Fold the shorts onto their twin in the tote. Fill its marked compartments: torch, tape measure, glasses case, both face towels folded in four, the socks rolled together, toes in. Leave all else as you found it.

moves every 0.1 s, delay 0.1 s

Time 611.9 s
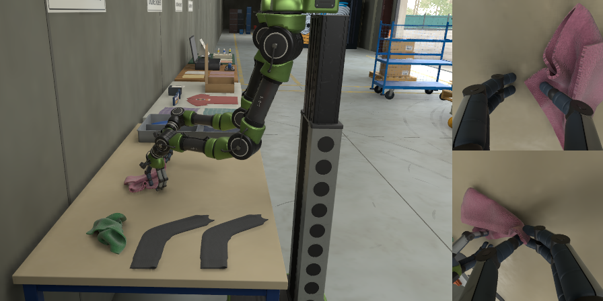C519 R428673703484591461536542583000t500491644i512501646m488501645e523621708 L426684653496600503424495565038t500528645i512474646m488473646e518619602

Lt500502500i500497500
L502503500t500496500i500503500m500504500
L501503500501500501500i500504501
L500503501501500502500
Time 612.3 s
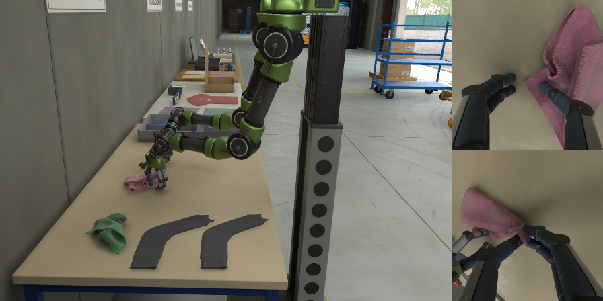C519 R427674703484591461536542583000t500491644i512501646m488501645e523621708 L426684653497600503424496565036t500527645i512474646m488474646e518619602

L499503502502500502500t500496500i500504500m500504500
L499504502502500502500t500496500i500504500m500504500
L498504502502500502500t500496500i500504500
L498504501502500502500t500496501i500504501m500504501
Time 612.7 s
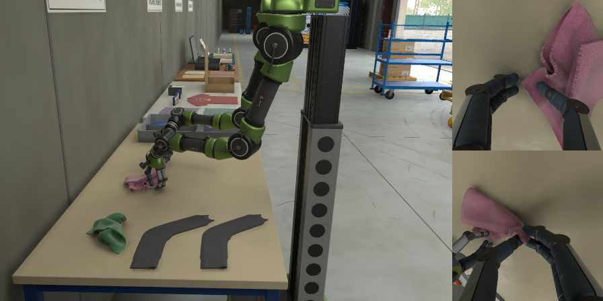C519 R428674703484591461536542583000t500491644i512501646m488501645e523621708 L425684654495600505425493565027t500522645i512478646m488479646e518619602

L498504502502500503500t500496501
L498504502t500496500i500503501m500503501
L498504502502500502500t500495500i500504501m500504501
L498504502502500502500t500495500i500504501m500504501
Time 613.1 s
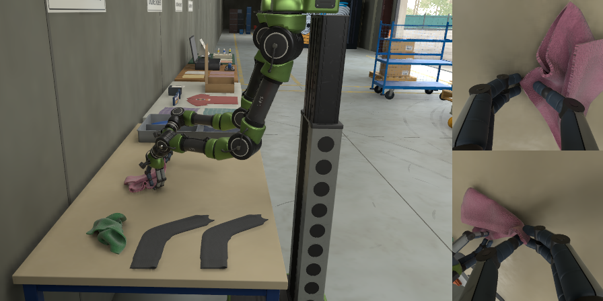C519 R428673703484591461536542583000t500491644i512501646m488501645e523621708 L424684655492600506425490565018t500517646i512482646m488483646e518619602

L498504502502500502500t500495500i500504500m500504500
L499504501502500503500t500495500i500504500m500504500
L499504501t500495500i500504500m500504500
L499503501502500502500t500495500m500504501
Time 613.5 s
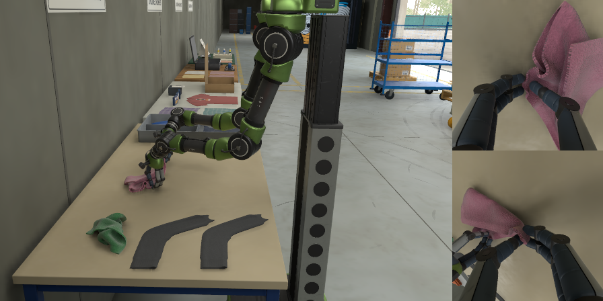C519 R427674703484591461536542583000t500491644i512501646m488501645e523621708 L423685656490599508425487565006t500511645i512487646m488488646e518619602

Lt500495500i500503501m500503501
Lt500495500i500504501m500504501
Lt500499500m500505500
Li500506499m500506499
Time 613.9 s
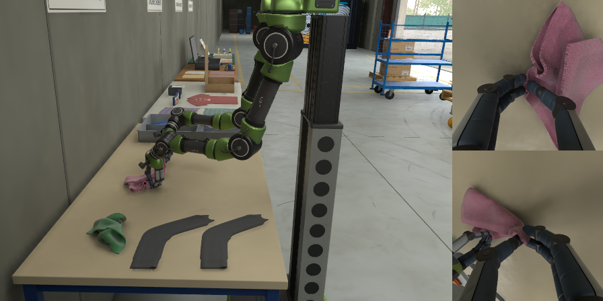C519 R428673703484591461536542583000t500491644i512501646m488501645e523621708 L422684656489599510425485565001t500508647i512490647m488491647e519619602

Li500507499m500502499
hold
Li500506500
Li500507500
Lt500492496i500505497m500505498
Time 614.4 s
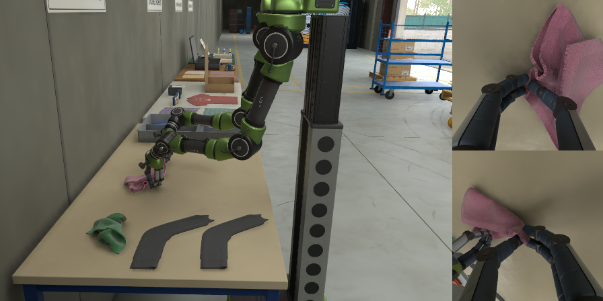C519 R428674703484591461536542583000t500491644i512501646m488501645e523621708 L422684656489599510425485565000t500510647i512494647m488491647e519620602

Lt500480490i500513493m500514494
Lt500471483i500520488m500522489
Lt500469481i500523487m500524488
hold
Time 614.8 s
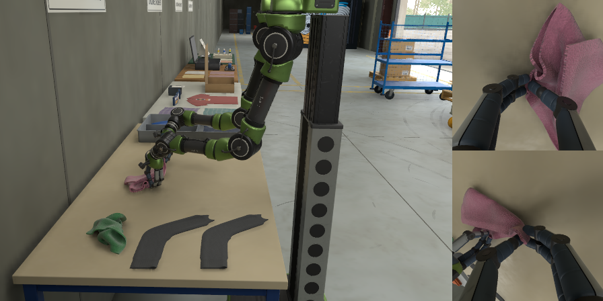C519 R427674703484591461536542583000t500491644i512501646m488501645e523621708 L422684656489599510425485565000t500509646i512495647m488492646e519620602

R501498499 L502501498
R500496498 L502498497
R499494497500502499500 L502494496501499500500
R499491496500503499500 L501488494
R498488494500505499500 L500481493502498500500
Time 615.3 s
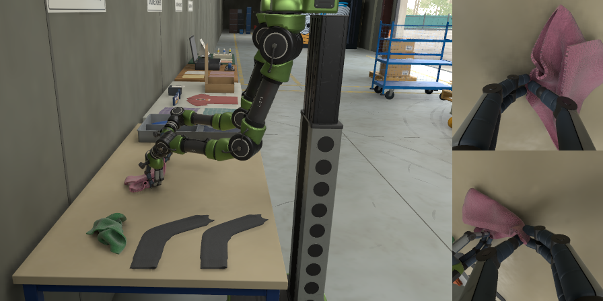C519 R427673703484591461537542583000t500491644i512501646m488501645e523621708 L422684656489599510425485564000t500509646i512495647m488492646e519620601

R498485493500506499500 L499476491
R497483492500506498500 L499473490502498501500
R497482492500507498500 L498472489502498501500
R496481491501507498500 L498472488502498501500
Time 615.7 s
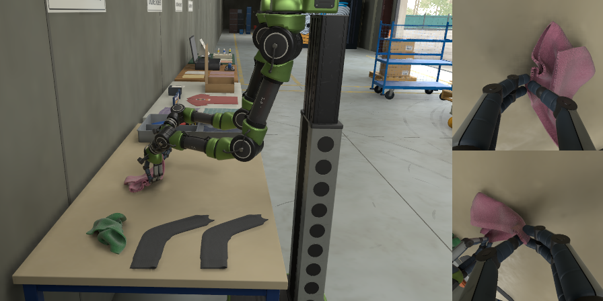C519 R426668701483591462543542580000t500491644i512501646m488501645e524621707 L422676653488599512424483562000t500509646i512495647m488492646e521620600

R496481491501507498500 L497472488502498500500
R495479489500508498500 L497471487502498500500
R495477488500508497500 L497468485503498500500
R494474486500509497500 L496466483503498501500
